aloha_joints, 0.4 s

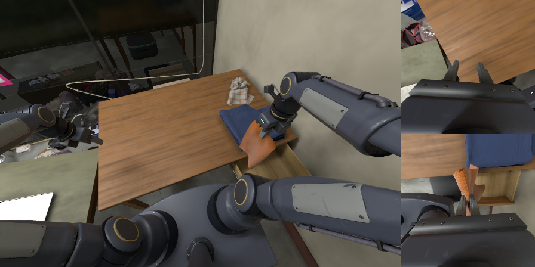R joints 25 -18 4 123 -17 69 -19, 249 -337 1037, 0 4 -100, 6 -100 -4, 8. L joints 28 13 18 106 -20 47 -28, 452 308 982, 23 -11 -97, -45 -90 0, 45. Torso joints 505. Base. Head -17 57. Camera 38 -20 1505, 52 -16 -84, -30 -96 0
[0.490, 0.234, 0.318, 1.852, -0.347, 0.817, -0.486, 0.41, 0.434, -0.310, 0.077, 2.143, -0.289, 1.206, -0.332, 0.08, 0.505, 0.000, 0.000, 0.000, -0.300, 1.001]

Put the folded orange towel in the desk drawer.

[0.490, 0.234, 0.318, 1.853, -0.348, 0.816, -0.485, 0.41, 0.513, -0.315, -0.140, 2.110, -0.381, 1.134, -0.586, 0.05, 0.505, 0.000, 0.000, 0.000, -0.300, 1.001]
